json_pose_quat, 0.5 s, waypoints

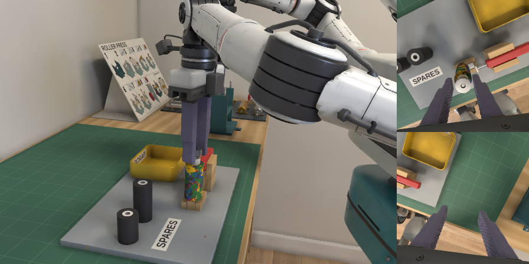R 378 -410 205, 0 0 -100, 0 -100 0, 60. L 437 -119 130, 0 0 -100, -49 -87 0, 38. Camera 450 551 393, -3 -95 -31, -100 1 4
{"right": {"position": [0.378, -0.410, 0.205], "rotation": [0.000, 1.000, 0.000, 0.001], "gripper": 0.060}, "left": {"position": [0.437, -0.119, 0.130], "rotation": [0.001, 0.968, -0.252, 0.000], "gripper": 0.038}}

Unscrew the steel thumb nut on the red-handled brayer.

{"right": {"position": [0.378, -0.410, 0.204], "rotation": [0.000, 1.000, -0.001, 0.000]}, "left": {"position": [0.437, -0.120, 0.130], "rotation": [0.000, 0.968, -0.249, 0.000], "gripper": 0.016}}
